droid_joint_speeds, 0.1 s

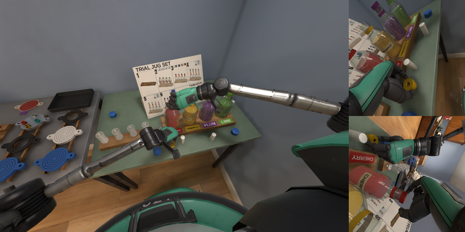R joints 62 67 -77 111 128 -29 -140, 494 -114 191, 78 41 -47, -51 85 -10, 26, tips 15 19 124, 16 76 125, 7 45 65, -10 42 57, -22 42 52. L joints 39 25 -74 107 24 -59 26, 363 -80 18, 1 0 -100, -63 78 0, 17, tips 15 -24 125, 15 -68 126, 7 -44 74, -10 -40 66, -21 -39 59. Torso joints 311. Base. Head -14 48. Camera 103 -19 571, 61 -17 -78, -24 -97 2

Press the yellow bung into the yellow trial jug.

[0.07, 0.23, -0.05, 0.19, -0.08, 0.35, 0.67, 0.54, 0.003, -0.014, 0.001, 0.000, 0.000, 0.000, -0.005, 0.000, 0.021, 0.000, 0.000, 0.000, 0.000, 0.000, 0.000, 0.00, 0.00, 0.00, -0.01, 0.01, 0.00, 0.00, 0.99, 0.011, -0.113, -0.044, 0.019, 0.106, -0.055, 0.000, 0.000, -0.010, 0.000, 0.000, -0.010, 0.000, 0.000, -0.010, 0.000, 0.000, 0.000, 0.00, 0.00, 0.00]
